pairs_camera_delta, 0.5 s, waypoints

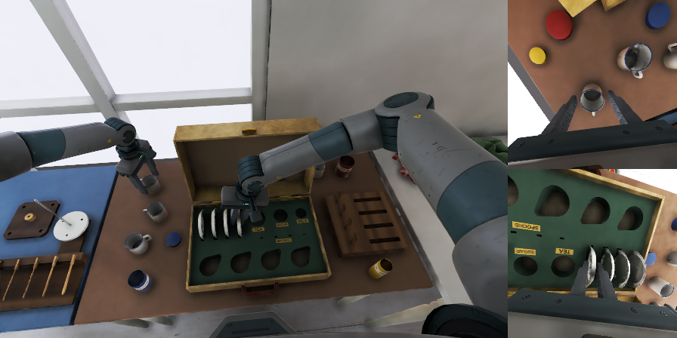R -54 167 788, -20 60 77, -98 -5 -21, 19. L -390 48 906, 0 60 80, -22 78 -59, 76. Base. Head -5 53. Camera 802, 0 -60 -80

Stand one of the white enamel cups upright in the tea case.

R: position x=+14 y=-42 z=-54 rotation rx=+0.0 ry=+0.0 rz=+0.0 | base forward=+0 left=+0 turn_left=+0.0
